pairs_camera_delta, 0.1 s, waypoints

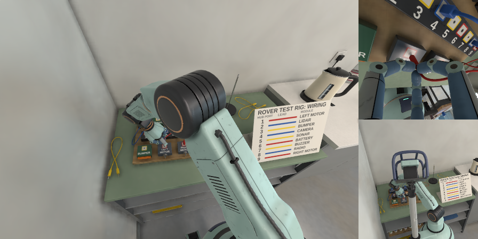R -78 116 725, 39 57 72, 91 -35 -21, 5, tips 0 -14 137, 9 1 133, -8 1 133. Base. Camera 1554, 0 -68 -73

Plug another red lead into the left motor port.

position x=+0 y=+5 z=+6 grip=-5 thumb thumb_x=+0 thumb_y=+1 thumb_z=-1 index index_x=-7 index_y=-1 index_z=-5 middle middle_x=+7 middle_y=-1 middle_z=-5 | base forward=+0 left=+0 turn_left=+0.0
